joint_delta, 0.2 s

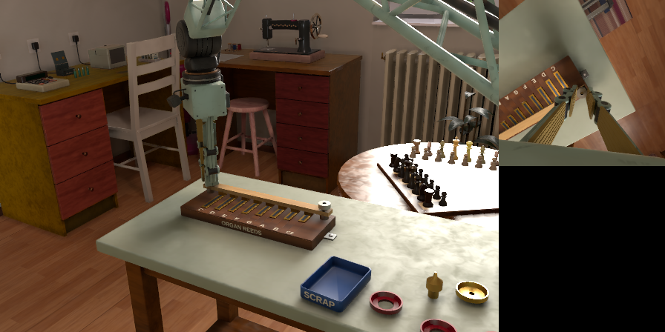R joints 33 64 62 0 53 -84, 875 -552 834, 0 0 -100, 78 -63 0, 25. Torso joints 150. Base. Camera 147 381 1326, 51 -78 -37, -85 -53 -4

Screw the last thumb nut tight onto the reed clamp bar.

R500500499500501705491 B500500500
